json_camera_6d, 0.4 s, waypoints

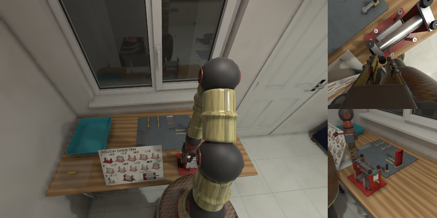R 160 347 915, 0 67 74, 88 34 -32, 31. Base. Camera 1094, 0 -67 -74
{"arm": {"position": [0.160, 0.347, 0.915], "rotation": [0.466, -0.655, 0.595, 0.885, 0.342, -0.316], "gripper": 0.031}, "base": [0.000, 0.000, 0.000]}

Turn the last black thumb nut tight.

{"arm": {"position": [0.160, 0.347, 0.914], "rotation": [0.467, -0.654, 0.594, 0.884, 0.343, -0.317], "gripper": 0.000}, "base": [0.000, 0.000, 0.000]}
